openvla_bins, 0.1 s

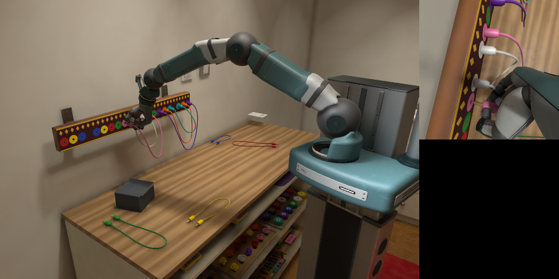R -322 -53 1229, -83 55 12, 46 54 70, 4, tips 18 33 107, 18 58 109, 6 45 62. Base. Camera 1506, 0 -93 -37

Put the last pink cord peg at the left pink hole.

127 128 129 128 126 124 0 128 128 128 128 128 128 128 128 128 128 128 128
